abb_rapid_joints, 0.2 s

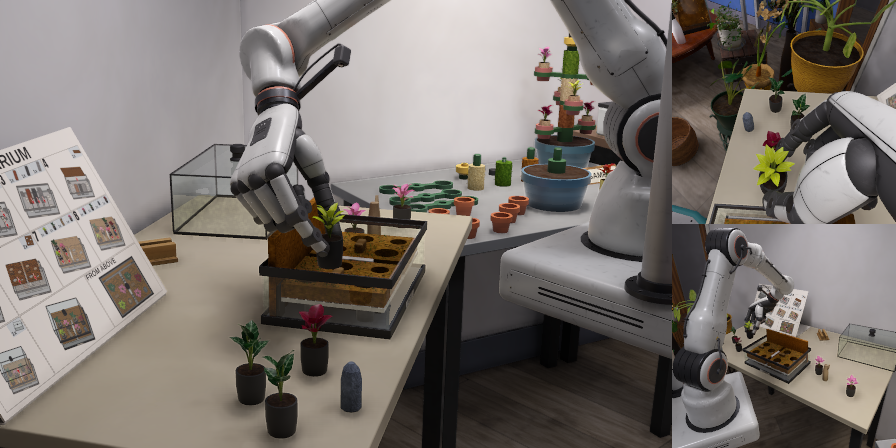R joints -44 26 97 17 85 -97, 292 440 154, -43 -26 -86, -31 94 -13, 11, tips 21 41 177, 33 93 180, 8 52 100, -13 48 93, -28 49 85. Torso joints 473. Base. Camera -567 1185 526, 71 -64 -30, -67 -74 0
MoveAbsJ [-43.6,26.4,97.4,16.8,85.1,-96.6], vmax, fine, tool0;
g_MoveTo 10.6;
Set_thumb [20.8,40.8,177.1];
Set_index [32.6,93.5,180.4];
Set_middle [7.6,51.8,100.2];
Set_ring [-13.3,48.2,93.4];
Set_little [-28.4,48.8,85.1];
Set_torso [473.4];
Set_base [0.0,0.0,0.0];

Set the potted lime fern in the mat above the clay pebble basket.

MoveAbsJ [-40.4,20.2,105.8,21.4,78.8,-92.1], vmax, fine, tool0;
g_MoveTo 0.0;
Set_thumb [21.9,45.3,176.2];
Set_index [31.9,88.0,179.2];
Set_middle [7.6,51.2,100.2];
Set_ring [-13.7,48.1,92.3];
Set_little [-26.6,48.6,86.1];
Set_base [0.1,0.0,0.0];
